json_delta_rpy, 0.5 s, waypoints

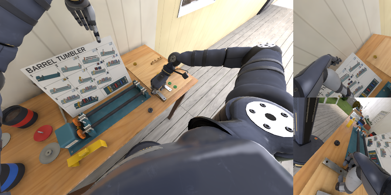R 412 -254 857, 0 0 -100, -20 98 0, 19, tips 17 23 107, 17 71 107, 6 43 74, -10 40 66, -22 39 60. L 611 -28 1179, 0 0 -100, -100 0 0, 96, tips 15 12 123, 21 -106 124, 4 -106 125, -13 -107 122, -28 -104 102. Base. Camera 112 -30 1387, 47 -22 -85, -43 -90 0

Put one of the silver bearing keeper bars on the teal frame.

{"right": {"position": {"x": 0.1, "y": -0.3, "z": -14.0}, "rotation": {"roll": -0.1, "pitch": -0.3, "yaw": 0.0}, "grip": 0.18, "thumb": {"thumb_x": 0.0, "thumb_y": 2.5, "thumb_z": 0.0}, "index": {"index_x": 0.1, "index_y": -2.7, "index_z": 0.9}, "middle": {"middle_x": 0.0, "middle_y": 0.0, "middle_z": 0.1}, "ring": {"ring_x": -0.1, "ring_y": 0.1, "ring_z": -0.6}, "little": {"little_x": 0.2, "little_y": 0.1, "little_z": 0.1}}, "left": {"position": {"x": -0.3, "y": 0.4, "z": 0.1}}}
